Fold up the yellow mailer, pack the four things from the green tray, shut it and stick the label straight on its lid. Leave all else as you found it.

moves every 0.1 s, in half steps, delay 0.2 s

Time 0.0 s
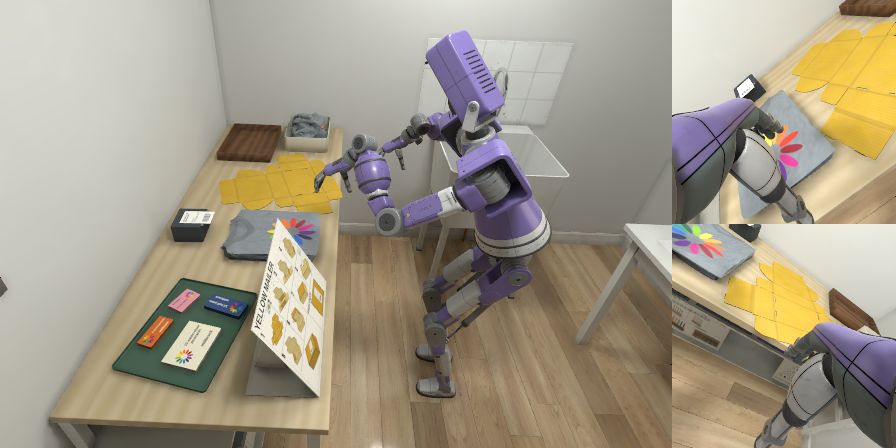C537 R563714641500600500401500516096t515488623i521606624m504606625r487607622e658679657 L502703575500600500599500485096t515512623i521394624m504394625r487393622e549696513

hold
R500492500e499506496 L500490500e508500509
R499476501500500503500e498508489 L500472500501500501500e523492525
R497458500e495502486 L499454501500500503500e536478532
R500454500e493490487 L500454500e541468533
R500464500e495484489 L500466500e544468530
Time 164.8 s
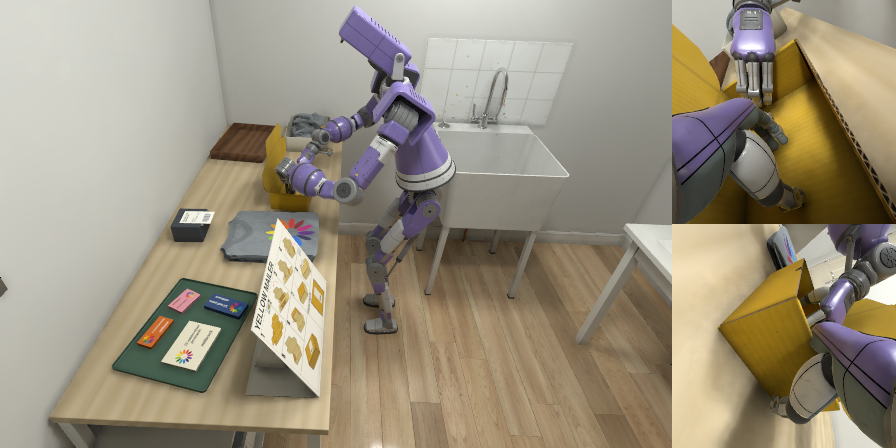C537 R459744664446584496484485402028t515526623i521569625m503569625r488570622e544694734 L458746628499600500502500400061t515491624i521416625m504414625r487415622e515698560

R496496498497498486500i500503500 Lt501501500
R498500500497498488500 Lm500498501
R500504500497498490500t500499500
R498504502498498492500t500502500i500498500m500498500r500497500 Lm500499501
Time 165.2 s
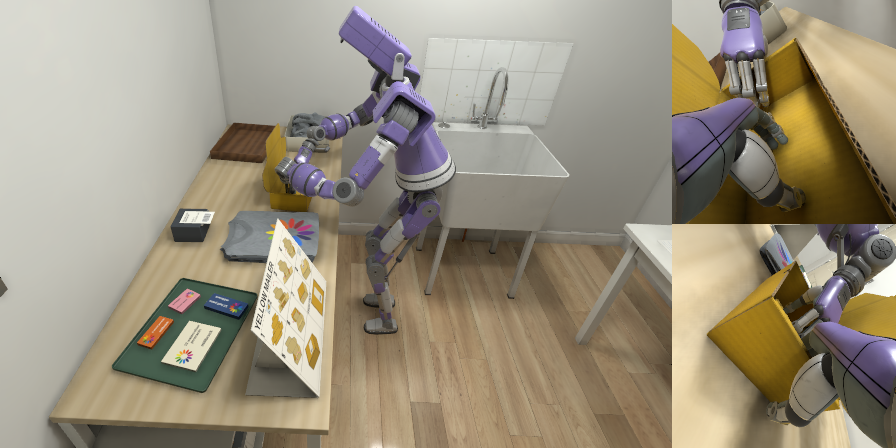C537 R459742664456589493484484403038t515521624i521574625m504573625r488574622e540693734 L458746628499600500502500400061t515491624i521416625m504414625r487415622e515698560

R498504500500500494500t500504500i500499500m499500500
R500504500500500496500t501514498i500494499m500497500r500495500 Lm500499501
Rt500503500i500497500m500496500
R500502502498500500500t500502501i500497501r500495500 Lm500499501
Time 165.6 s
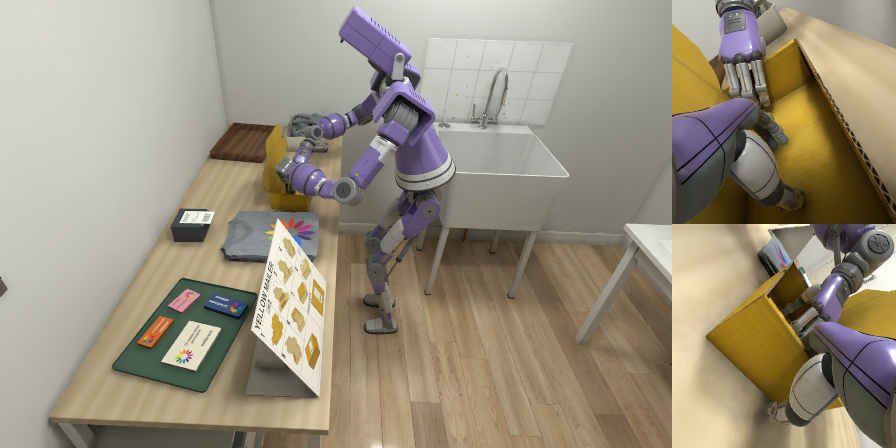C537 R459743664461592492484484403034t515523624i521573625m504573625r488572622e539693733 L458746628499600500502500400061t515491624i521416625m504414625r487415622e515698560

R500502504t500499501i500498501m500496500 Lm500500501
Rt500502500i500496500m500496500r500495500
R500502502t500504500i500494500m500496501r500496500 Lt500500499
R500502502498500500500t500504500i500494500m500496500r500495500 Lt500499500
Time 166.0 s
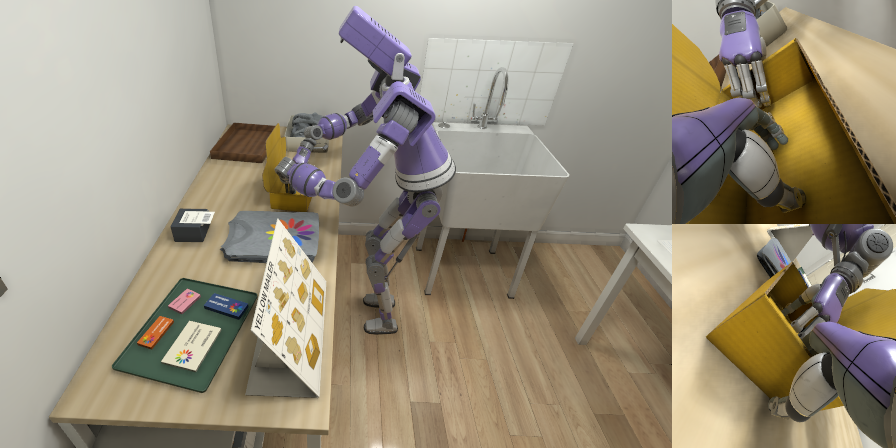C537 R459743664461592491484483403025t515528624i521568626m504568625r488566622e539692734 L458746628499600500502500400061t515491624i521416625m504415625r487415622e515698560

Ri500495500m500495500r500496500 Lm500500501
Rt500504500i500494500m500495500r500495500
R500500502498500500500t500504500i500495500m500495500r500500499
Rt500504500i500494500m499500500r500500499 Lm500501500
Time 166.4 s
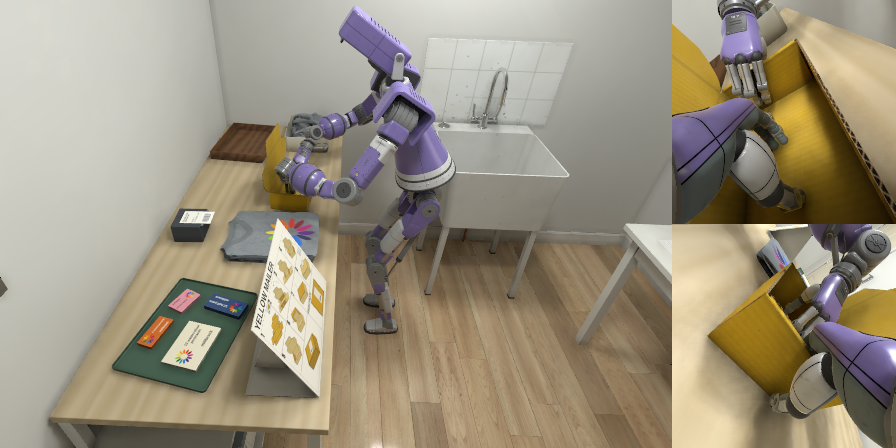C537 R459743664461591490484482403015t515532624i521561626m504562625r488562622e539692734 L458746628499600501502501400060t515491624i521416625m504415626r487415622e515698560

R500502504t500504500i500499500m500501500
Rt500504500i500499499 Lt499500500
R500502504498500500500t500504500 Lm499501500
Rt500504500
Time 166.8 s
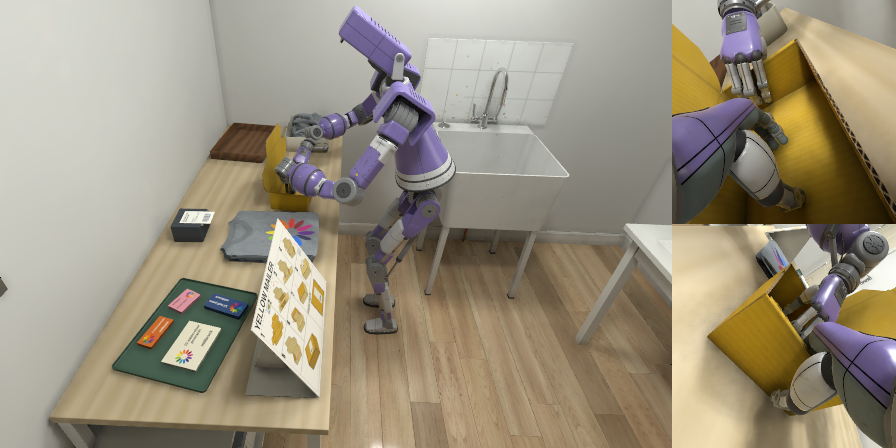C537 R459743664461591489484481403009t515537624i521559626m504562626r488563621e540692734 L458746628499600501502501400060t515491624i521416625m504415625r487415622e515698560

Rt500508497i500492498m500496499 Lm500502500
Rt502522490i499483494m500492497r500496499
R500502500502500502500t505534480i499475489m500487494r500494498 Lm500502501
R502502500505504514500t505536479i498474488m501487494r500493498
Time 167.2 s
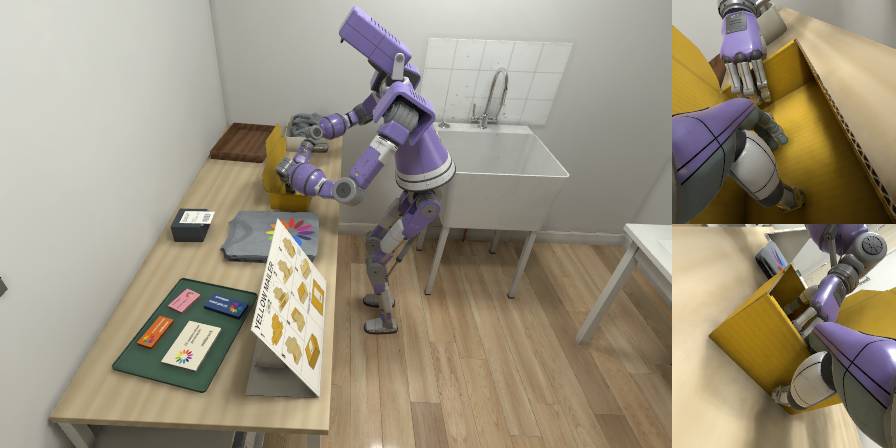C537 R459743665461591488485480403005t515540624i521559626m504561626r488563622e540692734 L458746628499600500502500400060t515491624i521416625m504415625r487415622e515698561

R504504500507506526500m501487494
R504504500510506532500r501493498
R506508498510506532500r501492497
R506512498510506532500 Lm500502500
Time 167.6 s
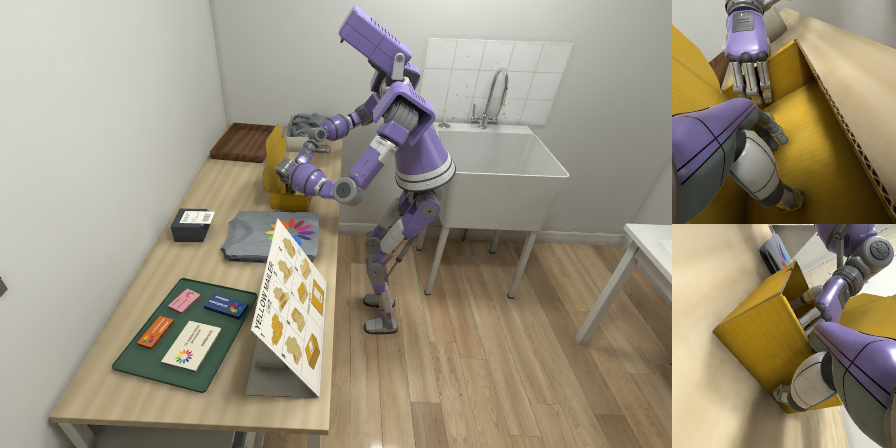C537 R459743665448585493484483403003t515541623i522558626m504561625r487563622e544694735 L458746628499600501502501400060t515491624i521416625m504415625r487415622e515698561

R506516500510504530500
R504520500509502520500
R502526502t504537478m500488494r501493498 Lt500499500
R502528502
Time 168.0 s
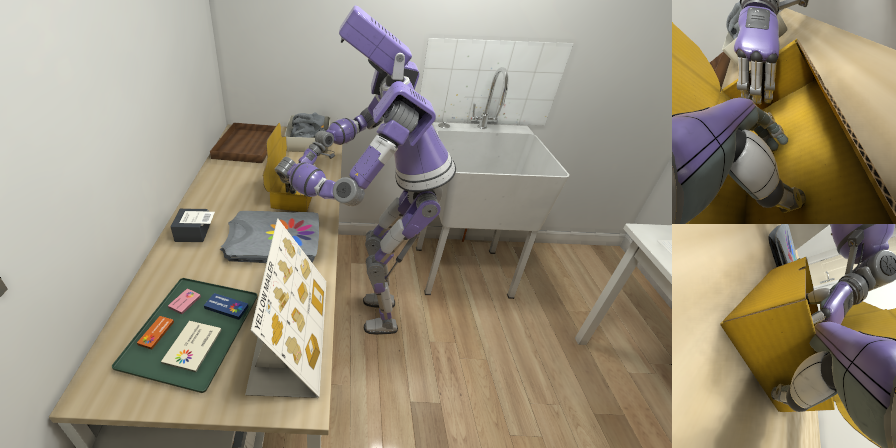C537 R459743664436577498484484403004t517540624i523558626m504560626r487563622e550697733 L458745628499600501502501400060t515491624i521416625m504416625r487415622e515697561

Rt503529485i497482492m500491496r500495498
Rt501510496i499494498m500497499r500498499
Rt500499500i501500500m501500500r500501500 Lt501499500
R502526502t500499500i501501500m500501500r500501500
Rt500499500i501502500m500502500r500502500 Lm501502500
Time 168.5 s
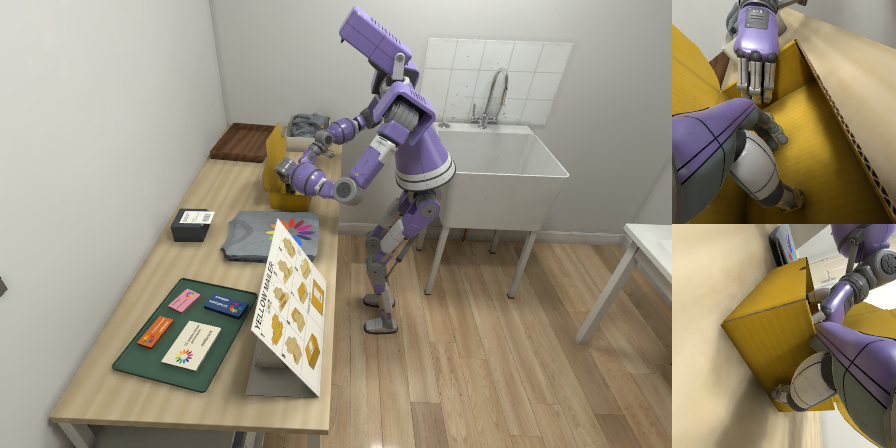C537 R459743664437578498484484403005t517539624i522558626m504561626r487563622e549696733 L458746628499600500502500400060t515491624i521416625m504415625r487415622e515698561

Rt500498500i500502500m500502500r500503500
Rt500496499i500504499m500504499r500504500
Ri500503500r500502500 Lm501502501
Rt499496500i499502500m500500499r500499500
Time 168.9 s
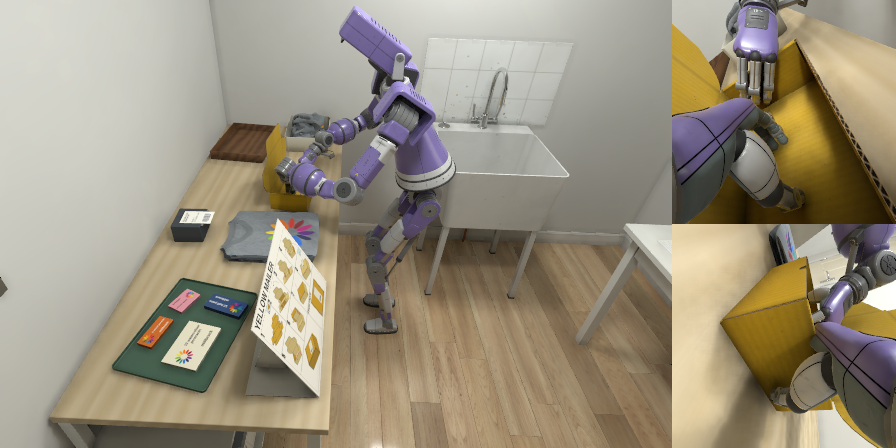C537 R459743664436577498484484403010t517537624i523561626m504563626r487566622e550697733 L458746628499600500502500400060t515491624i521416625m504416625r487415622e515698561

Ri499500500m500497500r500497499 Lm500502501
Rt499498501r500496499
Ri499499500
Rt499499500
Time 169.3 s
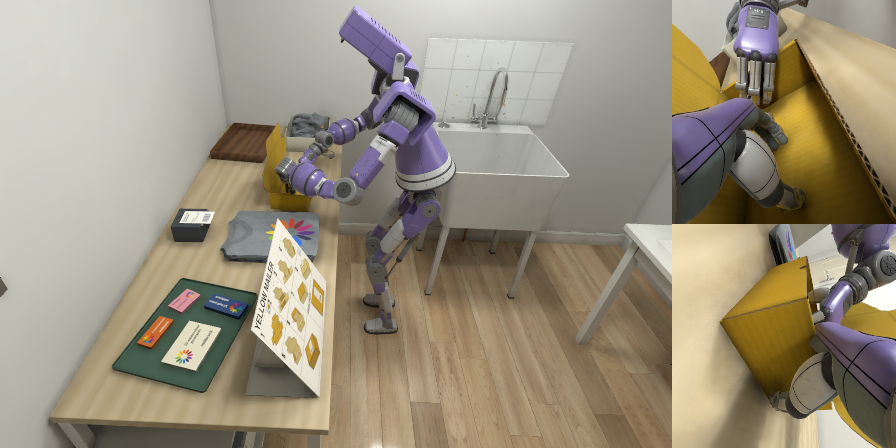C537 R459743664435576498484484403016t516533624i522563626m504563625r487565622e550697733 L458746628499600501502501400060t515491624i521416625m504416625r487415622e515698561

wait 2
R504524500504498502500t500497500i500503500m500503500r500502500
R504520500502498494500
R502514500501498490500t500495500i500505500m500505500r500505500 Lm500501500
R500508498501498490500t500497500i500502500m500502500r500502500 Lt501498501
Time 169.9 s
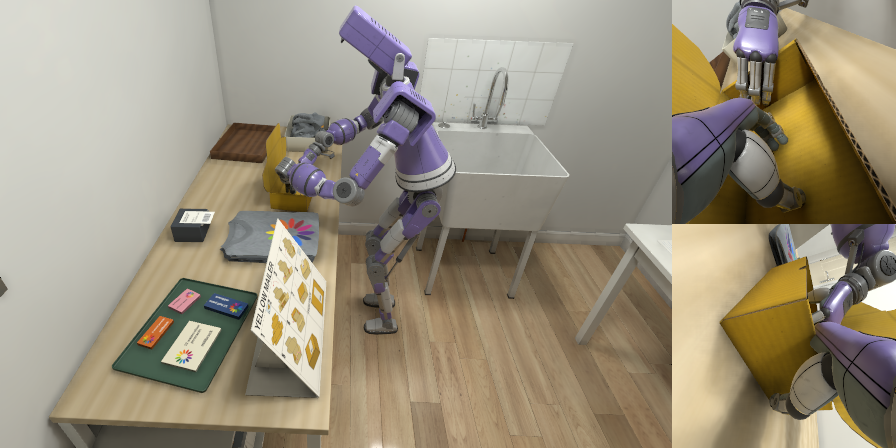C537 R459743664438578497484484403019t515530624i521564626m504564625r487565621e548696734 L458746628499600501502501400060t515491624i521416625m504416625r487415622e515698561

R496502498499496488500t500494500i500505500m500505500r500505500
R494496498497496486500t500498500i500502500m500502500r500502500
R494492498497498484500t500494500i500506500m500506500r500506500
R498492496497498482500
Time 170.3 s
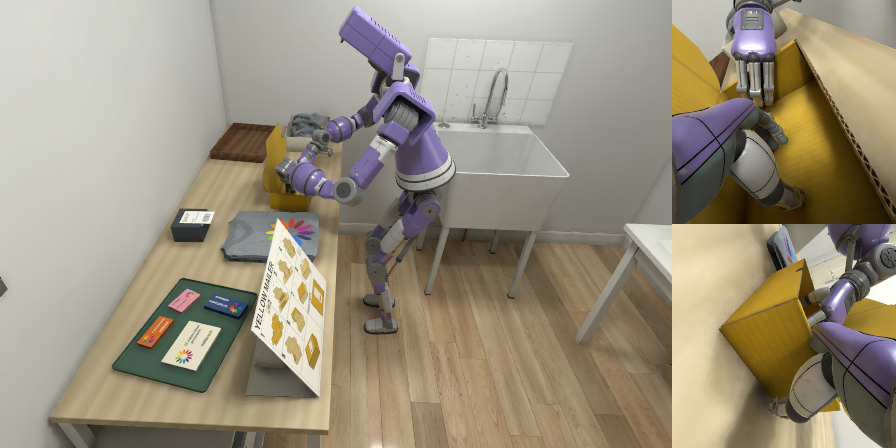C537 R459744664447584495485485402029t515525624i521569626m504569625r487569621e544694734 L458746628499600500502500400059t515490625i521416625m504416625r487415622e515698560

R498496498497498486500 Lt500500499m499501500
R498500500497498488500
R498504500497498490500
R498504500497498490500t500502501i500498500m500498500r500497500
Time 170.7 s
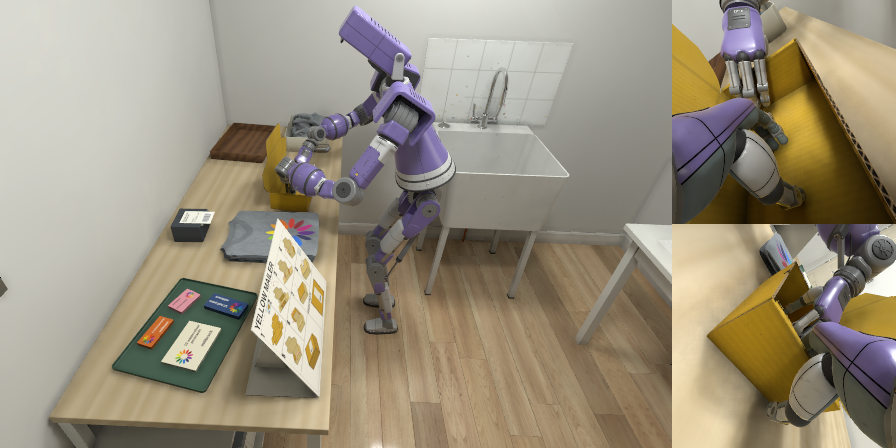C537 R459742664456589493484484402038t515520624i521573626m504573625r487574622e540692734 L458746628499600500502500400059t515490625i521416625m504416625r487415622e515698561

Rt500507499i500495499 Li500499500
Rt500502500i500497500r500498500
R500502502t500502500i500498500r500497500
Rt501511498i500494499m500496499r500494500 Lt500501501m500500501
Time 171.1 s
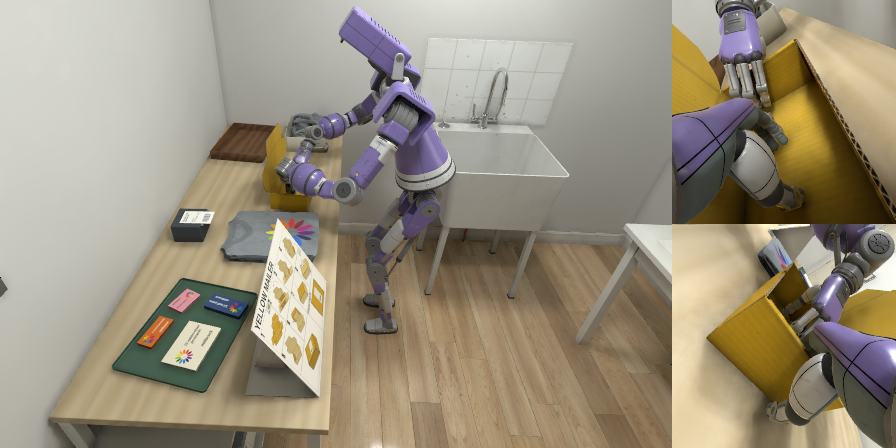C537 R459743664461592491484484403032t515524624i521570625m504572625r487572621e539692734 L458746628499600500502500400059t515490624i521416625m504416625r487415622e515698561

R500502502498500500500t500501500i500498500m500498500r500498500
R500502502t500503500i500495500m500495500r500495500
Rt499500501m500496500r500495500 Lt500501500
R500502502i500495500m500495500
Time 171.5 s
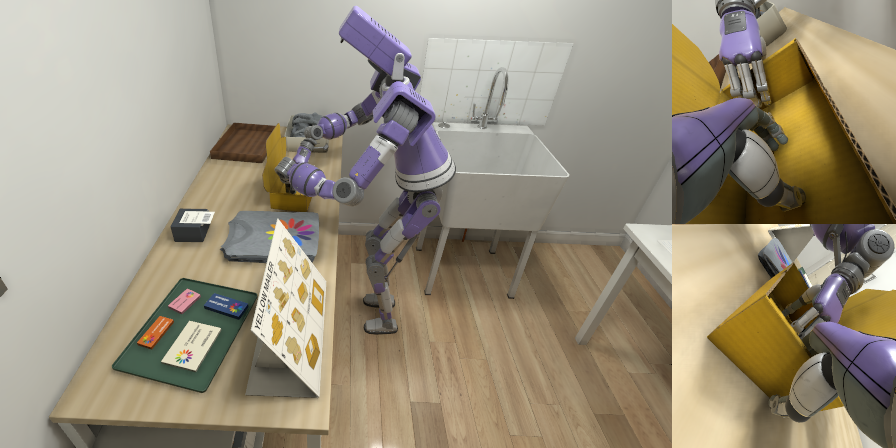C537 R459743664461591490485483403024t515529623i521567625m504569625r487568622e539692734 L458746628499600500502500400059t515490625i521415625m504416625r487415622e515697561

R500502502498500500500t500503500i500495500m500495500r500495500
Rt500504500i500495500m500496500r500495500
R500502502498500500500i500495500m500495500r500499500 Lm499499500
Rt500503500i500499500m500495500r500500499 Lt499502499
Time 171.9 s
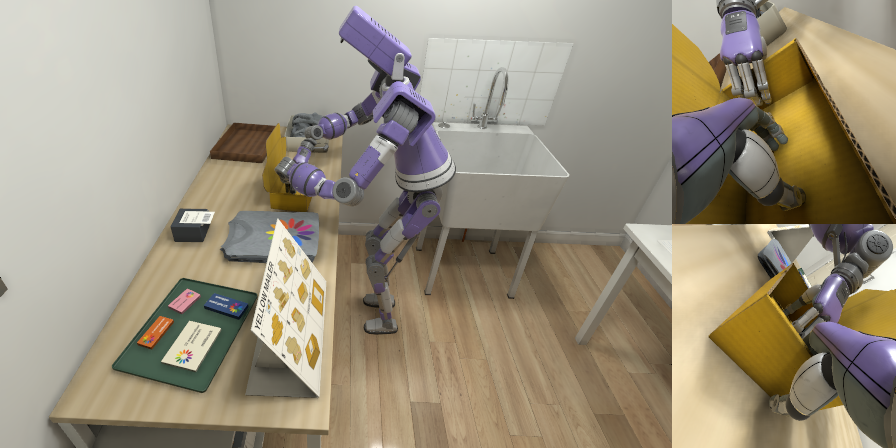C537 R459743664461591489485482403017t515530624i521561625m504563625r487562622e539692734 L458746628499600500502500400059t515490625i521415625m504416625r487415622e515698561

Rt500504500m500495500
R500502504498500500500m500501500
Rt500504500m500501499 Lt500501500m500499501
Rt500504500 Lt500499500
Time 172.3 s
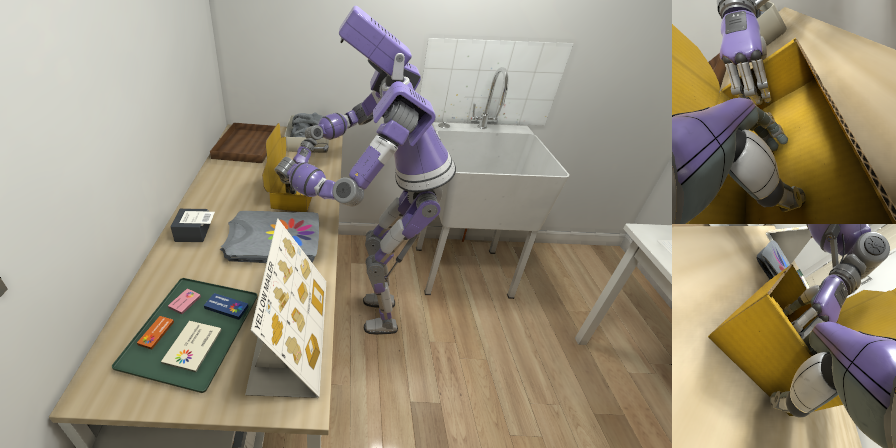C537 R459743664460591488485481403009t515536624i521560626m504560626r487563621e540692735 L458746628500600500502500400061t515492624i521415625m504416625r487415622e515698560

Rt500504500r501500500
Rt500504500 Lt500499501i500501501
R500502500502502502500t501509497i499492498m500496499r500499500
R502504500505504512500t503524489i499484494m500492497r500496499
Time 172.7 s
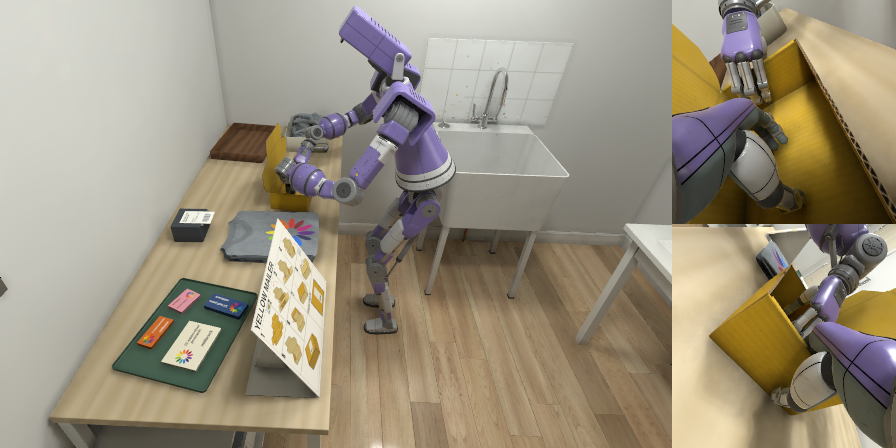C537 R459743665460591488485481403008t515538624i521561626m504562625r487564622e540692735 L458746628499600501502501400061t515492624i521415625m504416625r487415622e515698560

R504504498507504524500t505535479i499476489m500487494r500494498 Lt501499500i500500499
R506506498510506532500t505536479i499476489r501493498 Li500499499
R504506498510506534500i500476489m501487494 Lt501492500i500503500m500502500
R504508498510506532500 Lt501485499i500507500m500504499
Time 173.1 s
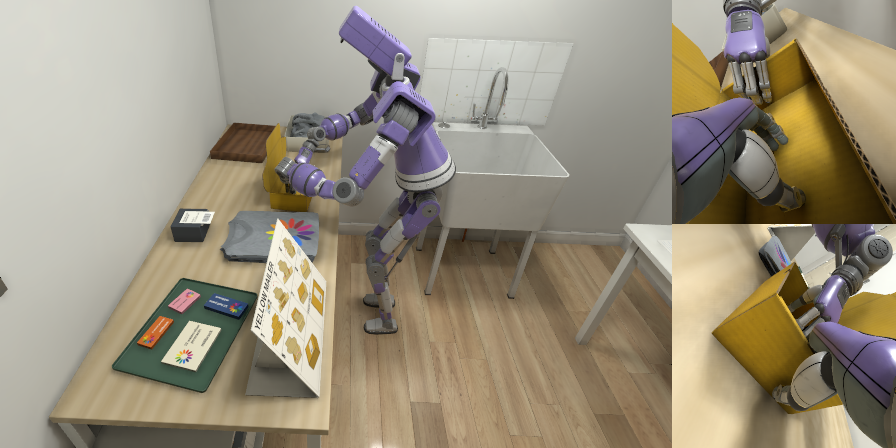C537 R460744665450587493485483403004t514541623i518559625m504561625r487563622e544693735 L458746628500600500502500400060t515491625i521416625m504416625r487415622e515698560

R504514498510504528500r500493497 Lt501487499i500506500
R502520500507502520500 Lt500493499i500503500m500502500
R502526500t505537478r500494498 Lt500500499i500501500
R500528502 Lt500504500m500498500
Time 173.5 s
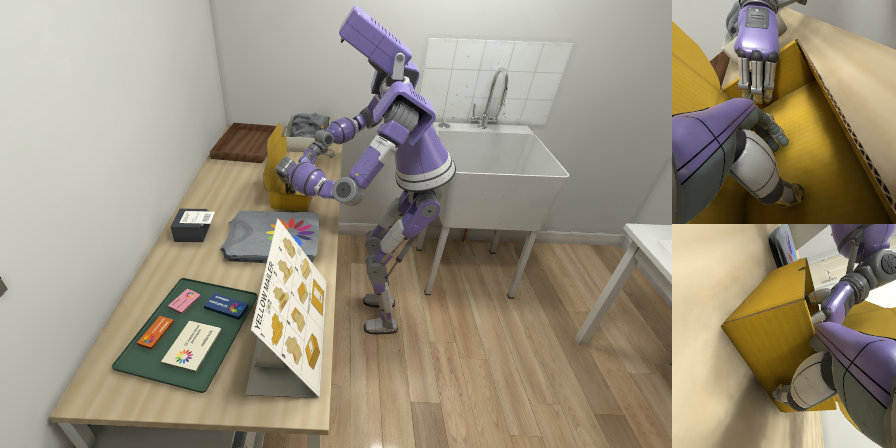C537 R460743664436577498484485403004t516541624i520558625m505560625r488563622e549696734 L458745628499600500502500400048t516482624i521419625m504419624r487415622e515697561

Rt503529485i500482493m500491496r501495498 Lt500505500i500499500
R502526500t501510496i500494498m500497499r500498499 Lt500505501m500498500
Rt500499500i499500500m500501500r500501500 Lt500505501i500498500
Rt500499500i498501500m500501500 Lt500505501
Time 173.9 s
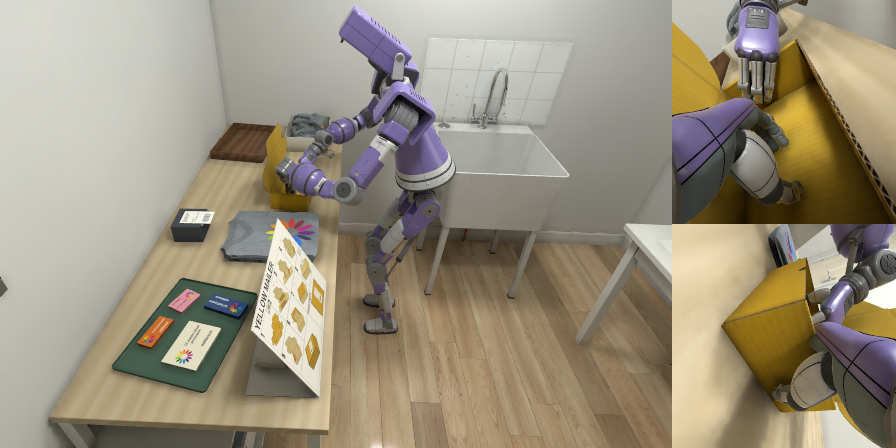C537 R459743664438578498484484403004t516540624i521558625m505561626r488563622e549696734 L458746628500600501502501400050t515483624i521419625m504417625r487415622e515698561

R504526502507500516500t499499500i499502500m500502500r500502500
Rt499499500i500502500m500502500r500503500 Lt500506500m500499500
Rt499497499i500503499m500503499r500504500 Li500498500
Rr500502500
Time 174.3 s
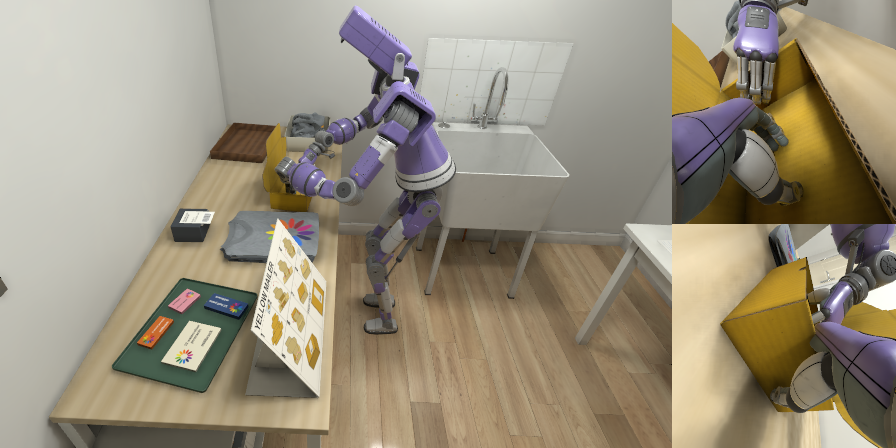C537 R459743664436577498484484403009t516537624i520560626m505563626r487565622e549696734 L458746628500600500502500400051t515484624i521419625m504417625r487415622e515697561

Rt500497500i500501500m500499500r500499500
Rt500496500r500496500
Ri501499500r500496500
Rt499498501m499499500
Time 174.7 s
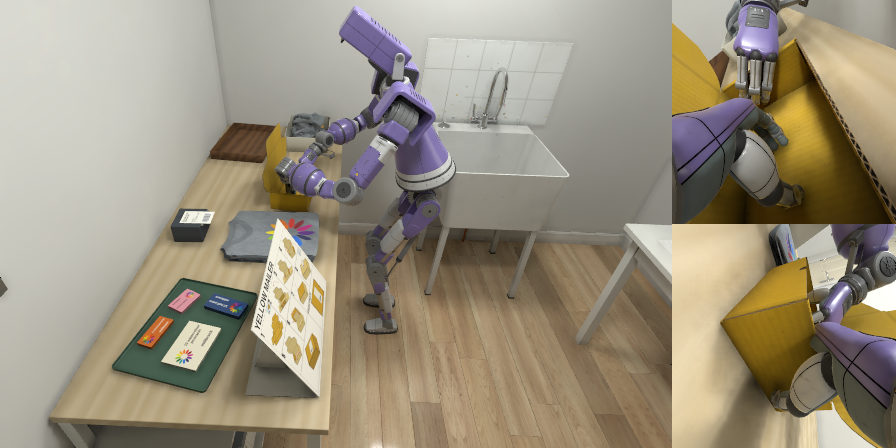C537 R459743664435576498484484403014t516534624i520563625m505564625r487567622e549696734 L458746628500600500502500400055t515487624i521418625m504416625r487415622e515698561

Ri501500500
hold
Rr500499499
Rr500498499
hold
Rt500497500i500502500m500502500r500501500 L500500498
R506522502t500495500i500505500m500504500r500504500 L500462498
R506516502t500498500i500502500m500502500r500502500 L500420498
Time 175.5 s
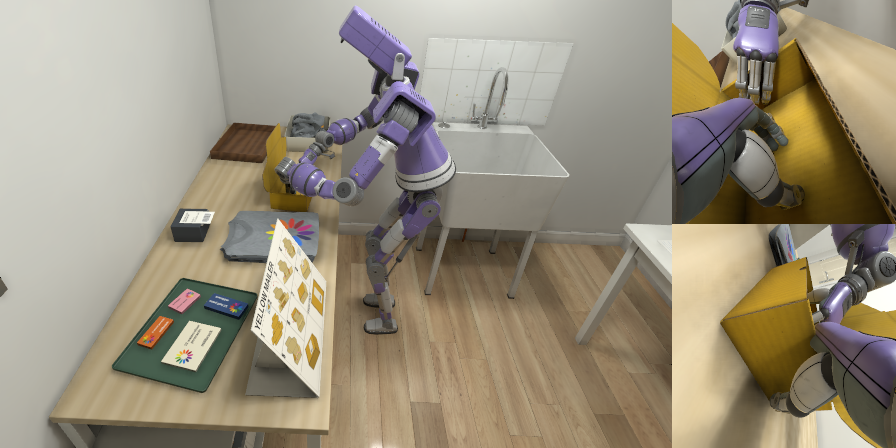C537 R459743664435576498484484403016t515532625i521562625m504563625r487564622e550696734 L458746628500600500502500400055t515488624i521418625m504416625r487415622e515697560

R506510500507502510500t500494500i500506500m500506500r500506500 L500396496t500502500i500499500
R506502500t500498500i500501500m500502500r500502500 L503400486500498500500t500501500r500501500
R506496498t500493500i500507500m500507500r500506500 L510428459502488502500
R502488498502500504500t500499500i500501500m500501500r500501500 L516452429504476504500t500498500i500501500m500502500r500502500
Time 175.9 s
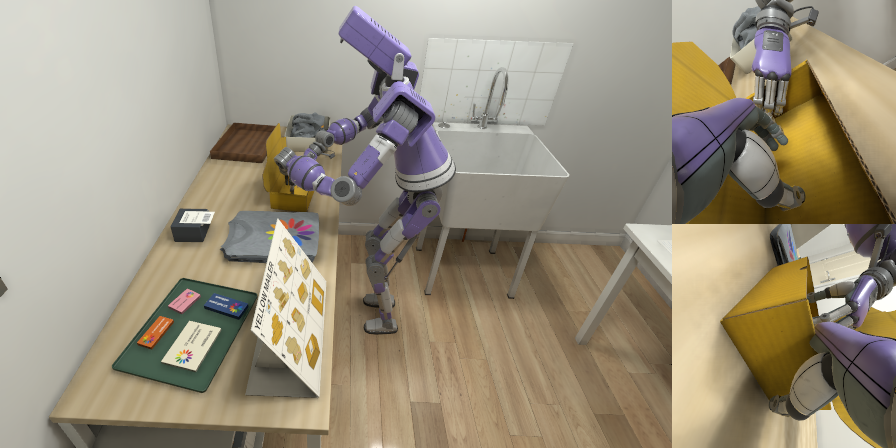C537 R459742665434576500483485402026t515527625i521568625m504568625r487568622e551697733 L458730627499600500502500400058t515490624i521417625m504416625r487415622e512693556

R500462494500500496500t500494500i500506500m500506500r500506500 L521472407504468506500t500494500i500503500m500501500
R498432494497498486500t500493500i500506500m500506500r500506500 L524480397504466508500t500497500m500501500r500502500
R504420494495496474500 L526486392504466508500t500497500
R514424497494496468500t500499500i500500501m500500499r501500500 L524488397506466508500t500492500i500505500m500503500r500502500
